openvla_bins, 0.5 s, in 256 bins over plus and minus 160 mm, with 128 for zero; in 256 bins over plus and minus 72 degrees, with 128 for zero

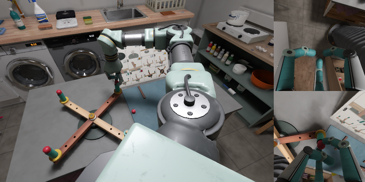R -118 -50 723, 0 68 73, 95 -23 22, 28, tips 0 28 102, 17 8 144, -17 8 144. L -468 365 125, 0 68 73, 47 -65 60, 22, tips 0 19 133, 17 -10 133, -16 -9 133. Base. Head -61 47. Camera 636, 0 -68 -73

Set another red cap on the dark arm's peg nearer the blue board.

128 128 128 128 128 128 67 128 128 128 139 133 130 117 132 130 128 128 128 128 128 128 40 128 128 128 128 128 128 128 128 128 128 128 128 128 128
